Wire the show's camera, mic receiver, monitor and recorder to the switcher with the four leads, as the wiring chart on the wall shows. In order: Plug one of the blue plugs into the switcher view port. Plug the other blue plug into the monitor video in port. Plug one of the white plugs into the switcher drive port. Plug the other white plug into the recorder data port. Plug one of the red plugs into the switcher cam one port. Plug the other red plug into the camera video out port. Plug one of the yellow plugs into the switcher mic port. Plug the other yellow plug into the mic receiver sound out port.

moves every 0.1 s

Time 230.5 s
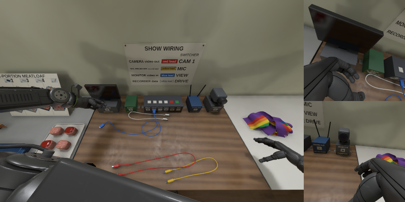C549 R626629279453586521540500592081t513490603i518589604m503590605r489590602l476588586e626531209 L434615333582557491529446421026t513480604i520441605m506441605r492466555l482467550e380534263

L526486496531522512500
L527487495530522512500
L527487495529521512500
L527488495526520510500
L526489495523518509500e516476520
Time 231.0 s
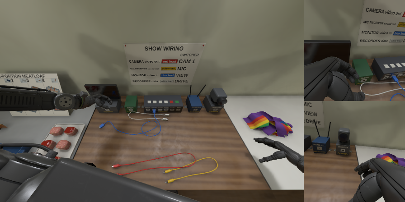C549 R626629279453586521540500592081t513490603i518589604m503590605r489590602l476588586e626531209 L443611332570571495511481402026t513480604i520441605m506441605r492466555l482467550e383527265

L521492496516513506500
hold
L505498498504503501500
hold
hold
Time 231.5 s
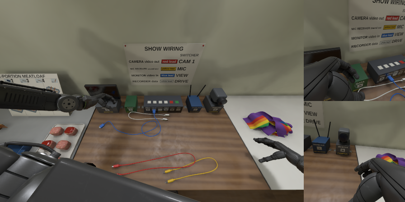C549 R626629279453586521540500592081t513490603i518589604m503590605r489590602l476588586e626531209 L448610331565576497501496400026t513480604i520441605m506441605r492466555l482467550e386523270

hold
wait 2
B500500501
B499502506
B497504514
B495506523
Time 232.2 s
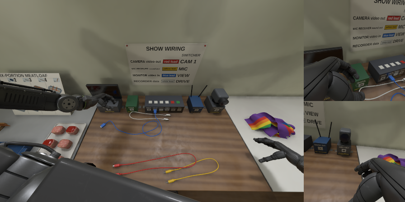C549 R626629279452585521540500592081t513490603i518589604m503590605r489590602l476588586e626531209 L448610331565576497501496400026t513480604i520441605m506441605r492466555l482467550e385523269

B493507531
B491509539
B489511546
B488513553
B487515559
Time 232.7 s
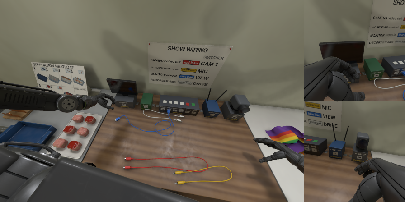C549 R626629279452586521540500592081t513490603i518589604m503590605r489590602l476588586e626531209 L448610331565576497501496400026t513480604i520441605m506441605r492466555l482467550e386523269

B485516566
B484517571
B483518575
B482519578
B481519582
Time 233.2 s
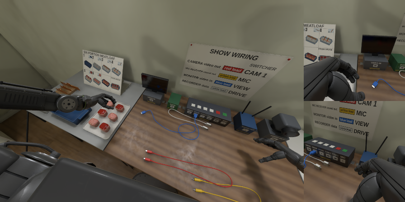C549 R626629278453586521540500592081t513490603i518589604m503590605r489590602l476588586e626531209 L448610331565576497501496400026t513480604i520441605m506441605r492466555l482467550e386523269

B480519584
B480520585
B480520585
B481520584
B481519583
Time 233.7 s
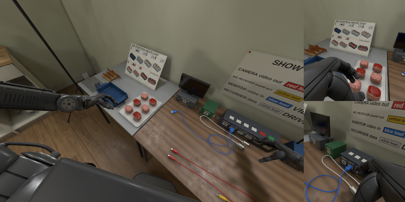C549 R626629279453586521540500592081t513490603i518589604m503590605r489590602l476588586e626531209 L448610331566575497501496400026t513480604i520441605m506441605r492466555l482467550e386523269

B481519580
B482518577
B483518573
B484517569
B486515563
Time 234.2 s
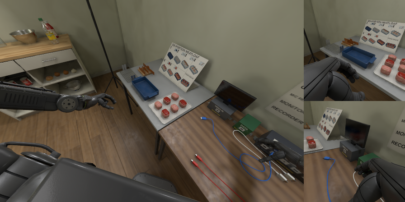C549 R626629279453586521540500592081t513490603i518589604m503590605r489590602l476588586e626531209 L448610331566575497501496400026t513480604i520441605m506441605r492466555l482467550e386523269

B487513557
B489512551
B490511544
B492509535
B494507527
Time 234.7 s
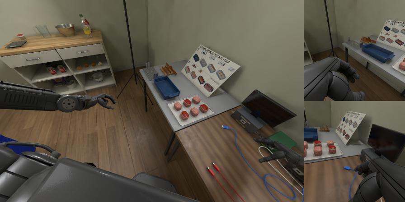C549 R626629279453586521540500592081t513490603i518589604m503590605r489590602l476588586e627531209 L448610331566575497501496400026t513480604i520441605m506441605r492466555l482467550e386523269

B496504519
B498502511
hold
hold
hold
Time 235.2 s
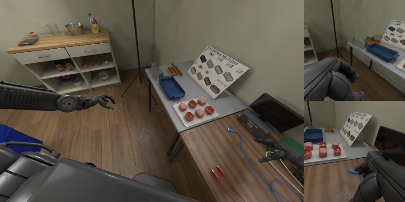C549 R626629279453586521540500592081t513490603i518589604m503590605r489590602l476588586e626531209 L448610331565576497501496400026t513480604i520441605m506441605r492466555l482467550e386523269

hold
hold
hold
Ri499500500m500490501r500495501l500499500
Ri497500500m500463490r500472498l501485506
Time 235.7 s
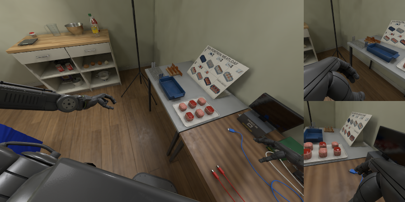C549 R626629279453586521540500592081t513490603i518589604m503588606r490589602l476587586e626531209 L448610331565576497501496400026t513480604i520441605m506441605r492466555l482467550e386523269

Ri496500500m501450470r501448478l504459500
Ri496500500m502462462r502453460l506447479
Rm502482470r501473458l504462462
Rr501493476l501485465
Rm500498494l500500483
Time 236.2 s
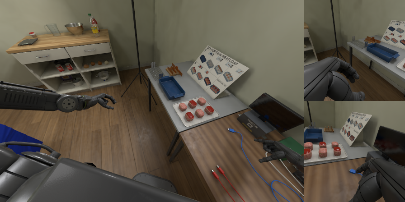C549 R626629279453586521540500592061t513490603i513588604m505537568r491534562l482532562e626531209 L448610331565576497501496400026t513480604i520441605m506441605r492466555l482467550e386523269

Rm500500496r500500498l500500494
Rr500500496l501500497
R499498502501502502500
R497496507503506507500r500500498
R496493514506511513500
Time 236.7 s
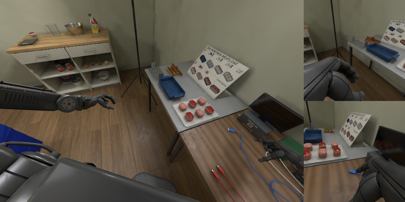C549 R626628279451584522541500591060t513489603i513588604m505537563r492533556l482533550e626532209 L448610331565576497501496400026t513480604i520441605m506441605r492466555l482467550e386523269

R495489521508517519500e503513496
R495484529511523526500e504518494
R497479535514528534500e505523493
R501473540518533542500e505527491
R508469542520537549500e505533491
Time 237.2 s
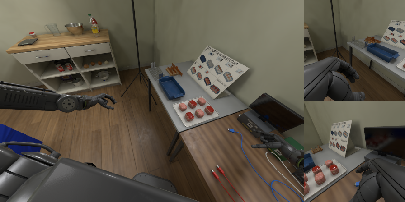C549 R624622292436558550566507575060t513489603i513588604m505537563r492533556l482533550e628539206 L448610331565576497501496400026t513480604i520441605m506441605r492466555l482467550e386523269

R517466542523541556500e504538490
R526465539525544563500e503543491
R536467534528547569500e501545493
R545474526530548575500
R551486516532550580500
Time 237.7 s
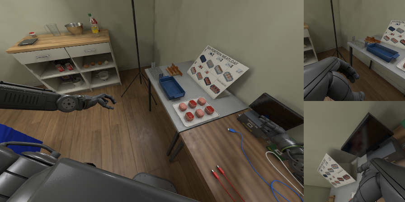C549 R635606309462485591575552540060t513489603i513588604m505537563r492533556l482533550e629554204 L448610331565576497501496400026t513480604i520441605m506441605r492466555l482467550e386523269

R553501506533551585500
R549519497534551589500
R539538491534551591500
R526554487532552592500
R513564485530552591500
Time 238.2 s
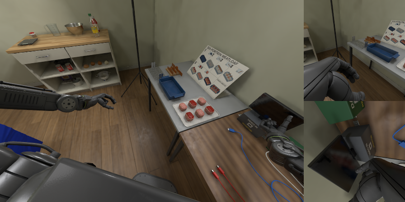C549 R656612308564461566509589544060t513489603i513588604m505537563r492533556l482533550e626575204 L448610331565576497501496400026t513480604i520441605m506441605r492466555l482467550e386523269

R504566485529552589500
R498561486528552586500e489531512
R493553488527551582500e491523511
R486542493527551579500e493517511
R478530499525549576500e494514510
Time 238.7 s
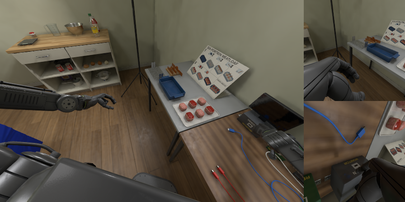C549 R658638301587549505470544585060t513489603i513588604m505537563r492533556l482533550e622588208 L448610331565576497501496400026t513480604i520441605m506441605r492466555l482467550e386523269

R472518506524547573500e494513509
R468507512522543569500e495511509
R467497516520539565500e495511509
R469488519518535560500e495510508
R473483519516530555500e495509507
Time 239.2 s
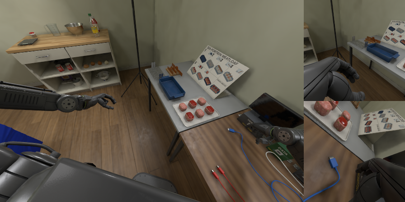C549 R644644305511599497507502600060t513489603i513588604m505537563r492533556l482533550e620593212 L448610331565576497501496400026t513480604i520441605m506441605r492466555l482467550e386523269

R478479518514526548500e495509507
R482478516512521541500e496507506
R487479513509516533500e497505505
R490483509507512526500e498504504
R494488506505508517500
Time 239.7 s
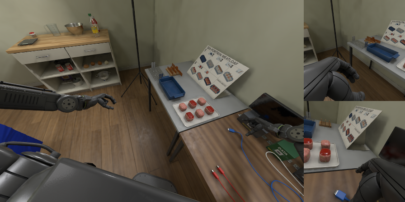C549 R635636312459590516535499594060t513489603i513588604m505537563r492533556l482533550e618595214 L448610331565576497501496400026t513480604i520441605m506441605r492466555l482467550e386523269

R497493503503504510500
R499496501
hold
hold
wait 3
R499499498
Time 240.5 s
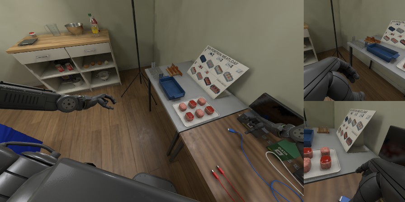C549 R634634313452586520538500592060t513489603i513588604m505537563r492533556l482533550e618596214 L448610331565576497501496400026t513480604i520441605m506441605r492466555l482467550e386523269

hold
hold
hold
R499511499t500504501i500496501
R499524499t500508501i500490497
R499534499t500511496i500488491
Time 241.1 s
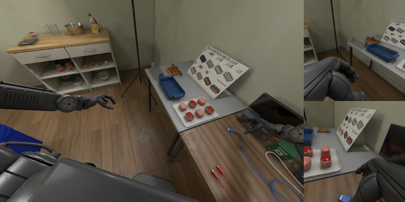C549 R634637313452586520538500592054t513493604i513582606m505537563r492533556l482533550e617597214 L448610331565576497501496400026t513480604i520441605m506441605r492466555l482467550e386523269

R499536499t500513490i500490489
R499533499t500512487i500491488
R499528499t500510490i501490494
R499519499t501511495i501491497
R500510499500501499500t500506499i501494498m500500499r500500499
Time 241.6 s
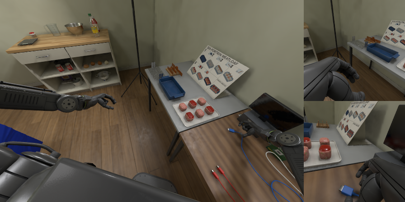C549 R634649313452586520538500592026t513512591i513564592m505537563r492533556l482533550e614602217 L448610331565576497501496400026t513480604i520441605m506441605r492466555l482467550e386523269

Rt500501499i500498500r500501500
Rt500504499i501495499
Rt501513496i502487496m500500498r500500498l500501498
Rt501502499i500501500m500500501r500499500l500500501
R500501500t500499500i499505501m500500501r500499500l500500501
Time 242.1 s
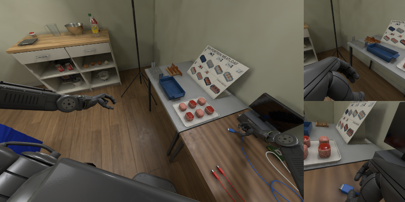C549 R634650313453586520539500592011t514522589i515554589m505537561r492534555l482533549e613602217 L448610331565576497501496400026t513480604i520441605m506441605r492466555l482467550e386523269

R500507505r500500501
R499516510
R499524511
R498529509500499501500
R499527505
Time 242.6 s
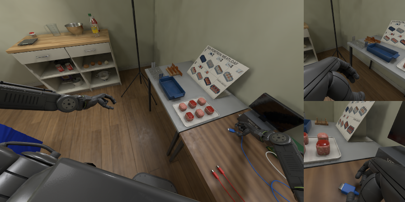C549 R634656316452586520539500592019t513518590i514562591m505537563r492534556l482533550e611605222 L448610331565576497501496400026t513480604i520441605m506441605r492466555l482467550e386523269

R499523502500500500500
R499515500
hold
hold
hold
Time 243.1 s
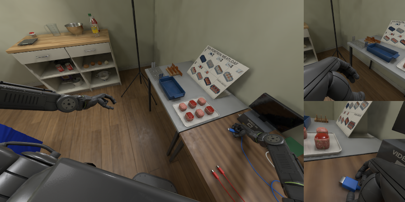C549 R634662317452586520539500592019t514518590i514562591m505537563r492534556l482533550e609607225 L448610331565576497501496400026t513480604i520441605m506441605r492466555l482467550e386523269

Rt500499501
hold
Rt500502501i500498501
Rt501505501i501496501
Ri500495500
Rt500504500i500495500
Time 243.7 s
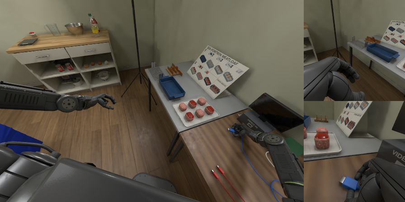C549 R634662317453586520539500592014t515521591i514558591m505537563r492534556l482533550e609607226 L448610331565576497501496400026t513480604i520441605m506441605r492466555l482467550e386523269

Ri500495500
Ri500495501
Rt499502500i500495500
Rt500503500i501495500
Rt499500500i500499500
